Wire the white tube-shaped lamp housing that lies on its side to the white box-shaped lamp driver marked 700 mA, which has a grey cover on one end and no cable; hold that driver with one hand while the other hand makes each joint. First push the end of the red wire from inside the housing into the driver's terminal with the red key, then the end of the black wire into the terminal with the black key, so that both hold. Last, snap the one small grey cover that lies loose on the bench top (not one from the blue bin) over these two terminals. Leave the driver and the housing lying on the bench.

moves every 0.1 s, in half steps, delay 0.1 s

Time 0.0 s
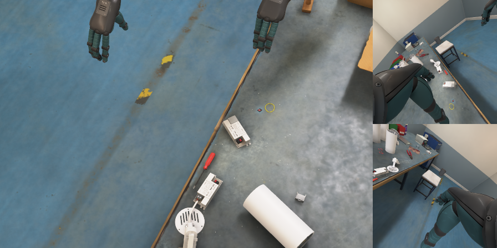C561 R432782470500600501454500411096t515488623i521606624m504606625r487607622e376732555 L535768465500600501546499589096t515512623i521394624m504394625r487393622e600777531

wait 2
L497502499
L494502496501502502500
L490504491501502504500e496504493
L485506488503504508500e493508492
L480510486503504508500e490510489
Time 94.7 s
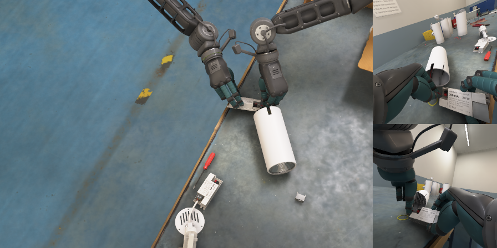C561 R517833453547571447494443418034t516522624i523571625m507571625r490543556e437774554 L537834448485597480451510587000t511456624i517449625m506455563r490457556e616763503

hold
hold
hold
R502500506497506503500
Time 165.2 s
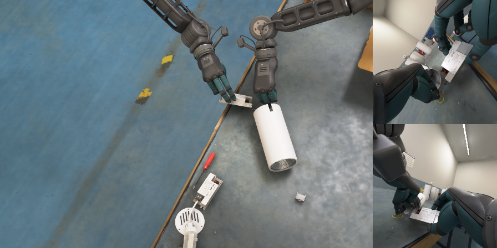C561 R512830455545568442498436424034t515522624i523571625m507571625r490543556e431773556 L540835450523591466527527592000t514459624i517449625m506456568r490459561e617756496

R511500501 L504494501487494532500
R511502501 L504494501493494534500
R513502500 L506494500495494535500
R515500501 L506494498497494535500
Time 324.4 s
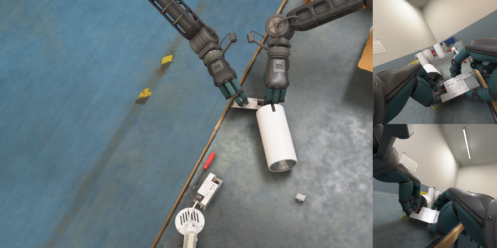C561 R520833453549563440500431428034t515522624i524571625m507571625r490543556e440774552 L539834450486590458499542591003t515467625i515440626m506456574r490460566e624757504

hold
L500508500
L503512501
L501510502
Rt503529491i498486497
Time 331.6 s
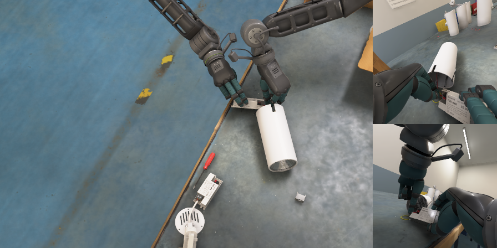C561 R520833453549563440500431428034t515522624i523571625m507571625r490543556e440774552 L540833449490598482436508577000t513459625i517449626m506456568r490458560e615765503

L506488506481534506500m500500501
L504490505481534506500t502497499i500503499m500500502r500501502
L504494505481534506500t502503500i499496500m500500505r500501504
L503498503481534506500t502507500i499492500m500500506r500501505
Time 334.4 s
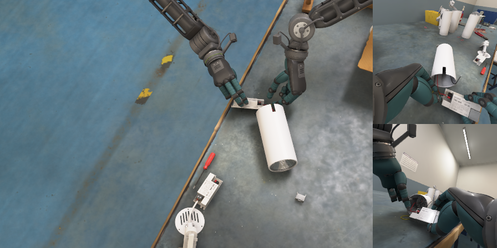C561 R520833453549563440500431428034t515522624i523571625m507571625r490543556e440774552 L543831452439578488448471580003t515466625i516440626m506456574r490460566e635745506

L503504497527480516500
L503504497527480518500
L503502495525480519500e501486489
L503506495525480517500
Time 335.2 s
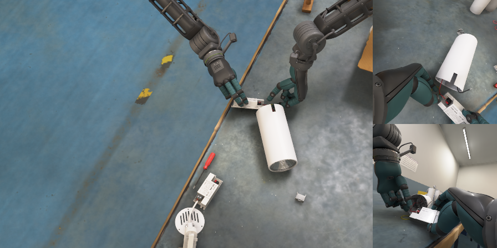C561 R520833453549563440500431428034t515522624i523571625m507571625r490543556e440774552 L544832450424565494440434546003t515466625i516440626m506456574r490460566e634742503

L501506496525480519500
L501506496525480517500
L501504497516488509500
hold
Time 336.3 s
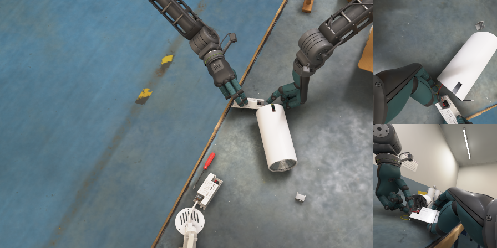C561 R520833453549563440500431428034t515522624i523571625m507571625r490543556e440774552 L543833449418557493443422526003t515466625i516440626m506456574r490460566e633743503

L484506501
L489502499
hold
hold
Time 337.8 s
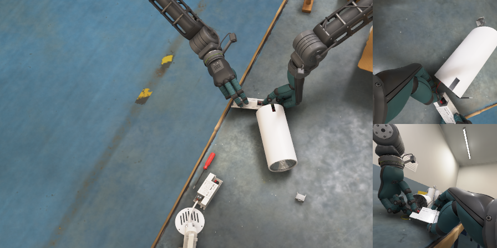C561 R520833453549563440500431428034t515522624i524571625m506571625r490543556e440774552 L541834450419558493443422525000t515462625i516444626m506456574r490460566e632745502

Rm500488496
Li501507498
Lt500495499i500504499
Lt500492498i500505498m500500498r500500498
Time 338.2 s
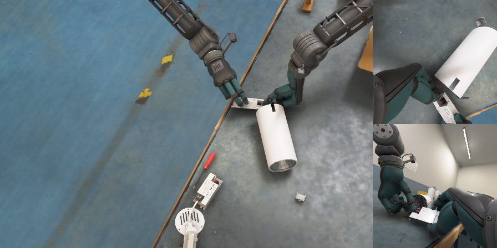C561 R520833453549563440500431428034t516522624i524571625m506571625r490543556e440774552 L541834450419558493443422525000t515463625i517449626m506456574r490460566e632745502

Lm500500497r500500497
Lm500500497
Lm500500497r500500497
Lm500500497r500499498
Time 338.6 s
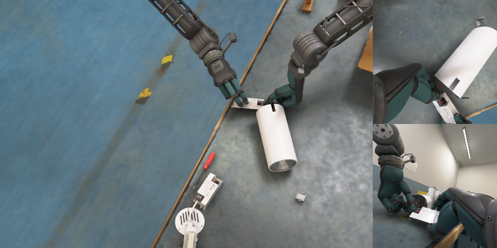C561 R520833453549563440500431428034t516522624i524571625m506571625r490543556e440774552 L541834450419557493443422525000t515460625i517449625m507456571r490460563e632745502

Rt502528492i498486497 Lr500499498
Lm500500498
hold
hold
L485498501
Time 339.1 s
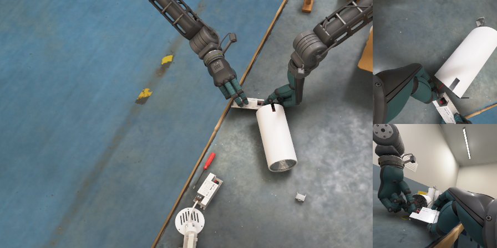C561 R520833453549563440500431428034t515522624i523571626m506571625r490543556e440774552 L541834450419557493443422525000t515460625i517449625m507456568r490459561e632745502

L473496503
hold
L490498501t501495499i501507498r500500499
L506502500t501495498i502509497m500500499
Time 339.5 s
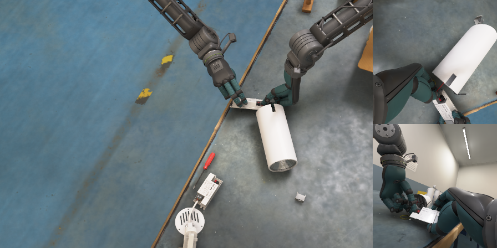C561 R519833453548563439500431428034t515522624i523571626m506571625r490543556e440774552 L538834450419558492442422525000t515458624i516447626m507456568r490459561e631746502

L513504500t501494498m500500498r500499498
L511504501m500500497r500499498
Lt501494499i501507498
Lt500496499i500505498m500500499
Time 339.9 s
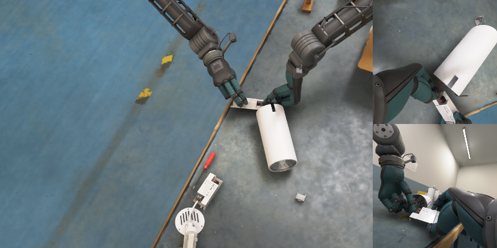C561 R520833453549563440500431428034t515522624i523571626m506571625r490543556e440774552 L540834450418557493443422525000t515458624i517448626m507456566r490458559e632745502

Lm500500501r500500501
Lm500500502
Lt501492498i501506498
Lm500500502r500501501
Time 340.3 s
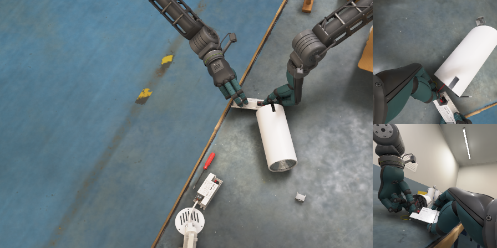C561 R520833453549563440500431428034t515522624i523571626m506571625r490543556e440774552 L540834450419558493443422525000t515460625i517450625m507456567r490458559e632745502

hold
hold
L506498498
L509498497
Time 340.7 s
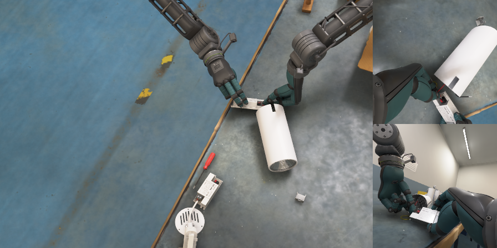C561 R520833453549563440500431428034t515522624i523572626m506571625r490543556e440774552 L540834450419557493443422525000t515459625i517450625m507456568r490459560e632745502

L513498496
L514500497t501492498
L514500497
Rt501527492 L515502499
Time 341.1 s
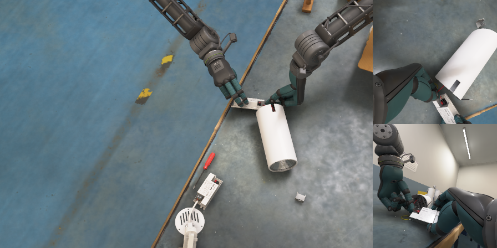C561 R520833453549563440500431428034t515522624i523572626m506571625r490543556e440774552 L542834449418557493443422525000t515459625i517450625m507456568r490459560e633744503

L515502499i501505498
L515502499
L510500499
Lt501489497i501505498
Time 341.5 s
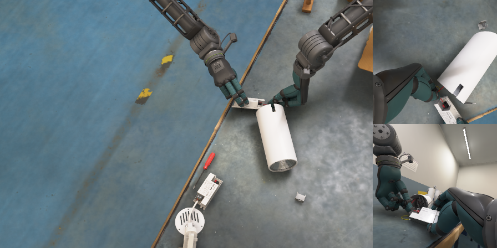C561 R521833453549563440500431428034t515522624i523571626m506571625r490543556e441774552 L545834449418557493443422525000t514461626i517451625m507456568r490459560e634742503

Li501506498
Lt501488497i501507498m500500499r500499499
Lt501487496i501508497m500500498
Lr500499498
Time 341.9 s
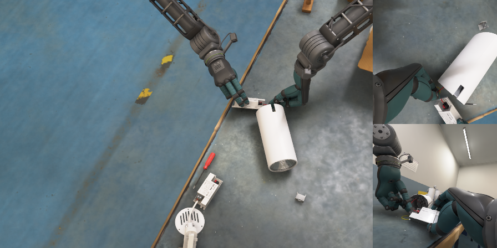C561 R521833453549563440500431428034t515522624i523571626m506571625r490543556e441774552 L545834449418557493443422525000t514461626i517451625m507456568r490459560e634742503

Lm500500498
hold
Lr500500499
Lm500499499
hold
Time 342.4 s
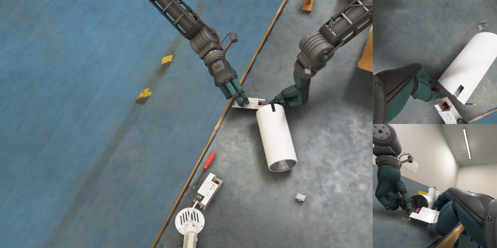C561 R521833453549563440500431428034t515522624i523571626m506571625r490543556e441774552 L545834449418557493443422525000t514460625i517450625m507456565r490458558e634742503

hold
hold
hold
hold
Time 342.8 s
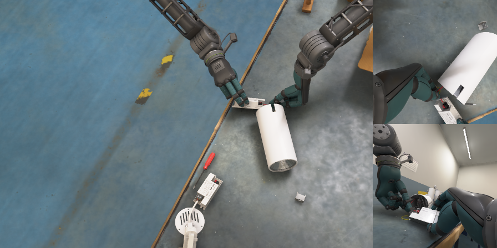C561 R521833453549563440500431428034t515522624i523571626m506571625r490543556e441774552 L545834449418557493443422525000t514460625i517451625m507455565r490458557e634742503

hold
hold
Rt501526493m500489496
hold
hold
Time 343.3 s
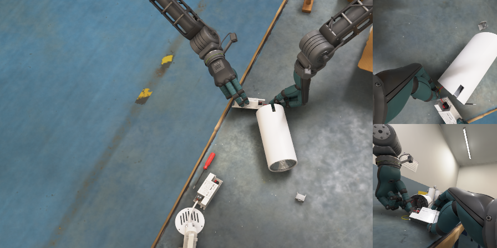C561 R521833453549563440500431428034t515522624i523571626m507571625r490543556e441774552 L545834449418557493443422525000t514460625i517451625m507455565r490458557e634742503

hold
Ri499487497 L508500497
L514502497t502486496i502509496m500500499
L518502496r500499499
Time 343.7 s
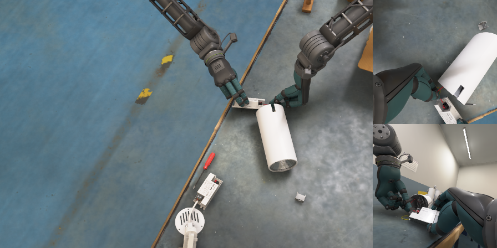C561 R521833453549563440500431428034t515522624i524571626m507571625r490543556e441774552 L545834449418557493443422525000t514460625i517451625m507455565r490458557e634742503

Rt500525493 L518502496
Lm500500499
L504500499t502490497i501510497
hold
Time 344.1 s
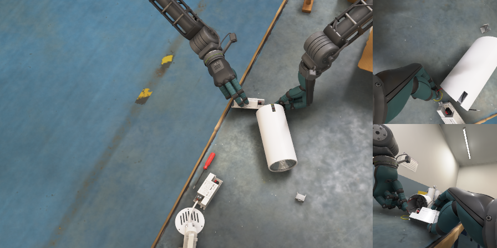C561 R520833453549563440500431428034t514522624i524571626m507571625r490543556e440774552 L548834448419558493443422525000t514458625i518449625m507455563r490457557e635741503

Rt502526493 Lm500500501
Lr500501501
hold
hold
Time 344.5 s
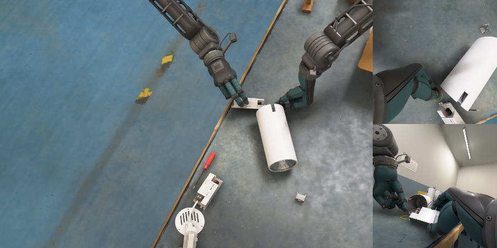C561 R520833453549563440500431428034t514522624i524571626m507571625r490543556e440774552 L548834448419558493443422525000t514459626i518450625m507455564r490457557e635741503

L497496505503500508500m500501501
L496494508506502513500
L496494508507504515500
L494494506507504515500r500500501
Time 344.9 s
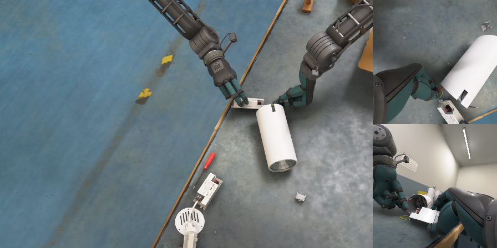C561 R520833453549563440500431428034t514522624i524571626m507571625r490543556e440774552 L547833449415552495448418523000t514459626i518450625m507456565r490458557e636739504

L489496506508504516500
L487498504508504516500
L484500501506504517500
Rt503525493 L483500499505502515500
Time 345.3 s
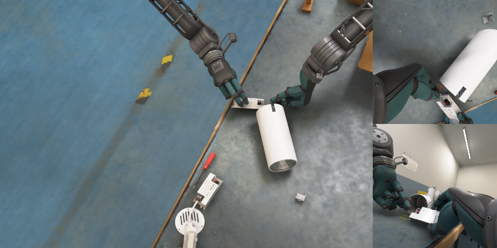C561 R520833453549563440500431428034t514522624i524571626m507571625r490543556e440774552 L545832450410544499457412520000t514459626i518450625m507456565r490458558e636739504

hold
L496500499501500504500
Rt503526492i498486496m499488495
hold
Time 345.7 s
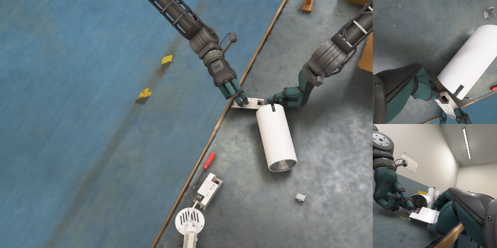C561 R520833453549563440500431428034t515522624i524571626m507571625r490543556e440774552 L543832450408539500462409519000t514459626i518450625m507456565r490458558e635741504

Rt503527492
Rt503530490i499485496m499487495
Rt503533489i499484496m499486495
hold
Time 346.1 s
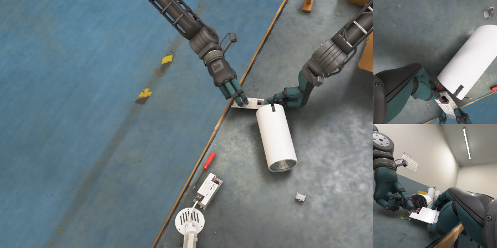C561 R520833453549563440500431428034t515522624i524571625m506571625r490543556e440774552 L543832450408539500462409519000t514459626i518450625m507456565r490458558e635741504

hold
Rt503532489
Rt503531490m500487495 L497502499
Rt503529490i498485496
L496500499
Rt503528491i498486496 L496498499
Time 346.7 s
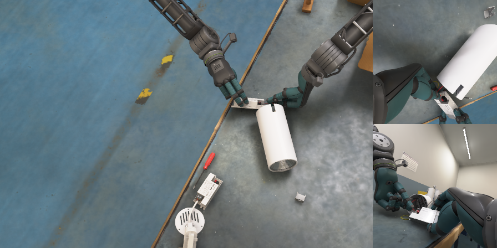C561 R520833453549563440500431428034t515522624i524571625m507571625r490543556e440774552 L543833450408539500462409519000t514459626i518450625m507456565r490458558e635741504

Rm499488496 L494500500
Rt503529491i498485496
Rt503530490m499487495
Rt503531490i498484496m499486495
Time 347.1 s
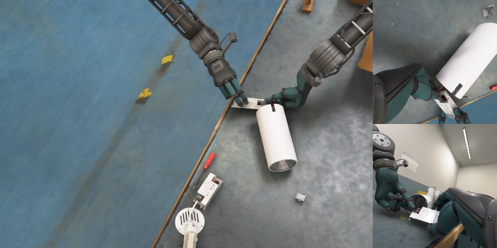C561 R520833453549563440500431428034t515522624i524571625m506571625r490543556e440774552 L542833450408539500462409519000t514459626i518450625m507456565r490458558e635742504

hold
hold
L500500500500504494500
L500500500500508487500
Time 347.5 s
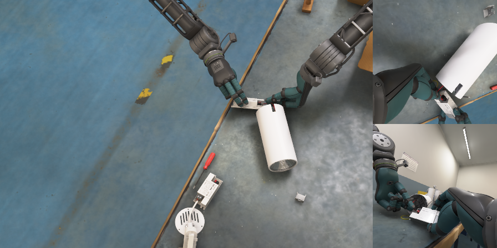C561 R520833453549563440500431428034t515522624i523571625m506571625r490543556e440774552 L542833450408539500462410519000t514459626i518450625m507456565r490458558e635742503

L499500498499510484500
L499502498499510484500t501491498i500507498m500500501e491498486
L497502499498506488500i500506498m500500502r500500501
hold
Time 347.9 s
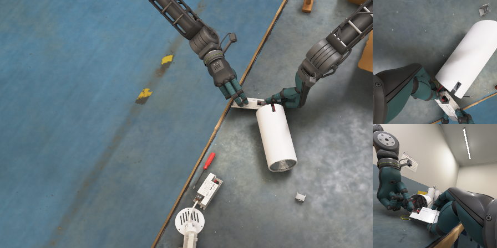C561 R520833453549563440500431428034t515522624i523571625m506571625r490543556e440774552 L542833450413548506454414523000t514460626i517450625m507456565r490458558e633741501

L499500503t502490497i501508497m500500502
Lr500501501
hold
hold
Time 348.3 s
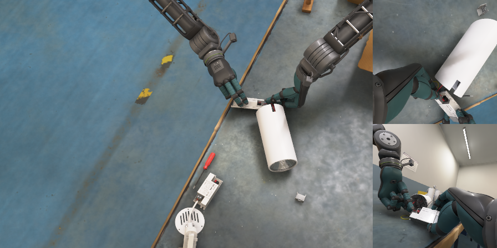C561 R520833453549563440500431428034t515522624i523571625m506571625r490543556e440774552 L542833450413549506453415523000t513459626i517449625m507456568r490458560e633741501

hold
L478502503
L462502506
L474500505
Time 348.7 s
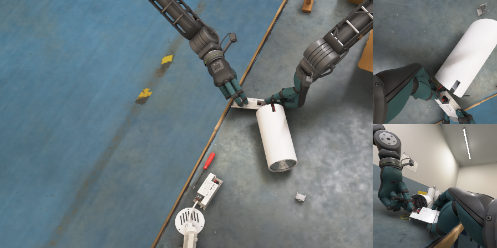C561 R520833453549563440500431428034t515522624i523571625m506571625r490543556e440774552 L540833451413550506453415523000t513459626i517449625m507456568r490459560e632743501

L506500498t502490497
L518500498t502489497i502510497m500500499
L518500496r500499499
L509498497t502490497i501508497
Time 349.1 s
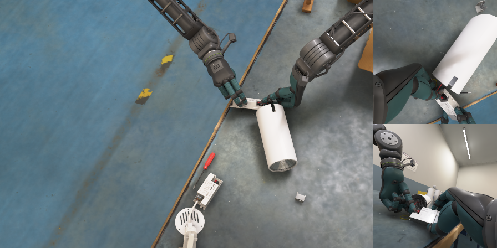C561 R520833453549563440500431428034t515522624i523571625m506571625r490543556e440774552 L540833451413549506453415523000t514459626i517450625m507456567r490459560e632742501

Lr500500501
Lm500500501
Lt502489497
hold
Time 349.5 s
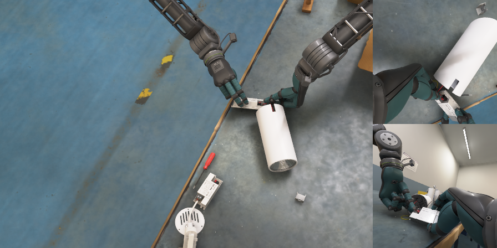C561 R520833453549563440500431428034t515522624i523571625m506571625r490543556e440774552 L541833450413549506453415523000t514460626i517451625m507456567r490459561e633742501

hold
L504500499
L508500499
L512502498
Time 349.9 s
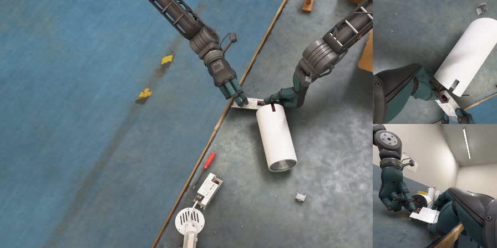C561 R520833453549563440500431428034t515522624i523571625m506571625r490543556e440774552 L542833450413549506453415523000t514460626i517451625m507456568r490459561e633742501

Rt502531490 L510502499
L510502499
L510500499
hold
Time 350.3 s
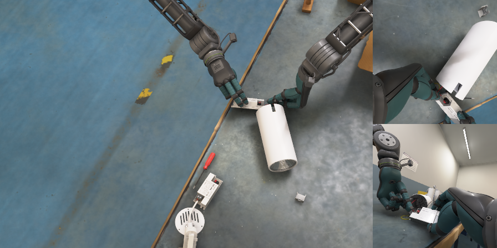C561 R520833453549563440500431428034t515522624i523571625m506571625r490543556e440774552 L544833450413549506453415523000t514460626i517450625m507456568r490459561e633741501

hold
hold
hold
hold
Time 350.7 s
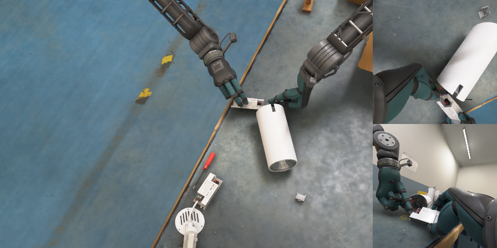C561 R520833453549563440500431428034t515522624i523571625m506571625r490543556e440774552 L544833450413549506453415523000t514460626i517450625m507456568r490459561e634741502

hold
hold
hold
hold
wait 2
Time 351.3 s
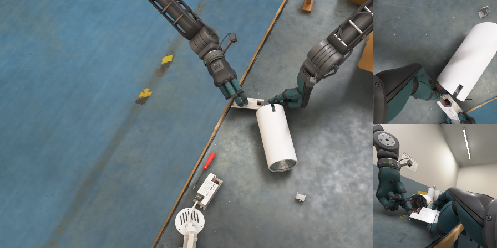C561 R520833453549563440500431428034t515522624i523571625m506571625r490543556e440774552 L544833450413549506453415523000t514460626i517450625m507456568r490459561e634741502

L500500500501500502500
R500500500507500496500 L504498501506504504500
R498500501513500489500 L507496502511506507500
R497500499516502486500 L506492500513508508500
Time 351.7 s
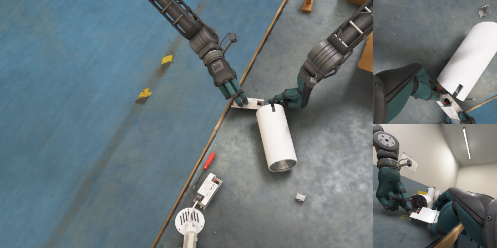C561 R520833453550564441499433426034t515522624i523571625m506571625r490543556e440774552 L545833450413548509455413522000t514460626i517450625m507456568r490459561e634740501

R497498499516502486500 L504492499514508510500
R498498501516500486500 L501494497514508510500
R498500501516500486500 L499496498514508510500
R498500501516502486500 L496498499511508509500
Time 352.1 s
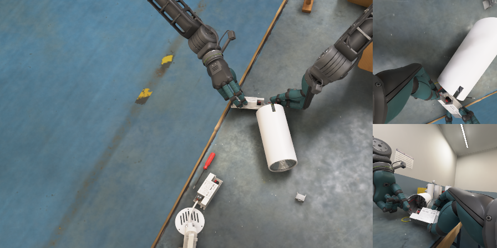C561 R520833453555565448492441419034t515522624i523571625m506571625r490543556e438774553 L545832450411542516461409516000t514460626i517450625m507456568r490459561e633741501

R498500501516502486500 L495498497511508509500
R498500501516500486500e492494496 L494498496514506510500
R498500501515500487500 L492500496514506510500
L493500498
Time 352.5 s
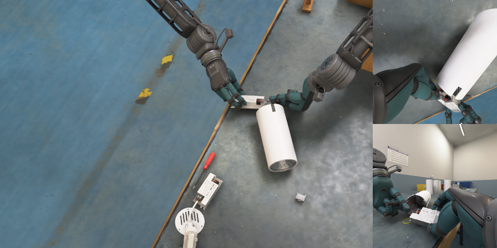C561 R520833454562565456486453413034t514522624i523571625m506571625r490543556e437773553 L544831450409533525468406508000t513460626i517450625m507456568r490459561e630745500

hold
R502500499502500499500 L500500500
hold
R499498498
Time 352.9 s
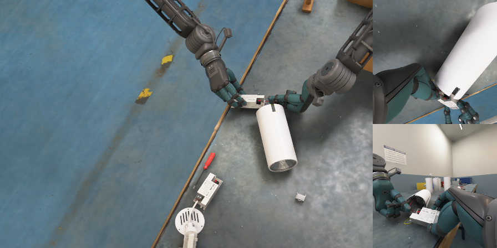C561 R520833454564564457484456411034t514522624i523571625m506571625r490543556e437773553 L544831450409531527470405507000t513460626i517450625m507456568r490459561e629746500

hold
hold
hold
L500502500499496504500
L498506501501490508500
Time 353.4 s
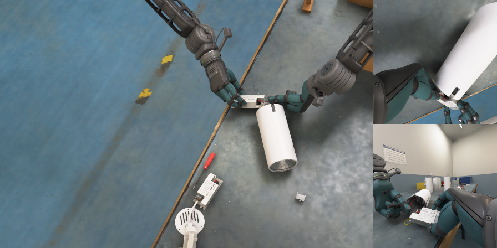C561 R520833454563564457485456411034t514522624i523571625m506571625r490543556e437773553 L544831450409531527470405507000t513460626i517450625m507456568r490459561e629746500

L498508501501488510500
L498506501501488510500
L499504498500492506500
L500502500499496503500
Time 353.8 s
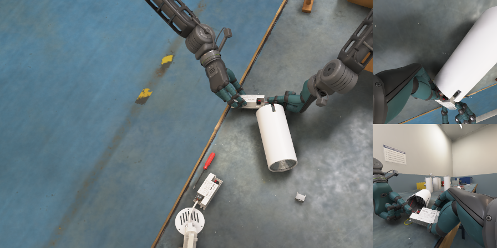C561 R520833454563564457485456411034t514522624i523571625m506571625r490543556e437773553 L543832449405525519476403504000t513460626i517450625m507456568r490459561e630747502

hold
hold
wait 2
L499500498
L497500497
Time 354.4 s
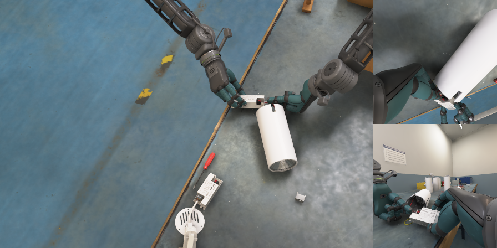C561 R520833454563564457485456411034t514522624i523571625m506571625r490543556e437773553 L543832449405524518476403505000t513460626i517450625m507456568r490459561e631747502

L495500497
L494500500
hold
L496502501
